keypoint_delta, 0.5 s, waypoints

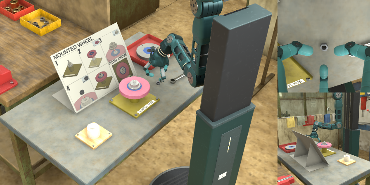R 113 1351 1720, 0 100 -1, 98 0 -19, 45, tips 0 -32 136, 27 15 136, -26 15 136. Base. Camera 1392, 1 65 76, 100 -1 0

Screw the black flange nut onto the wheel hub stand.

R502523497507500497491500503t500504500i496498500m504498500 B500500500
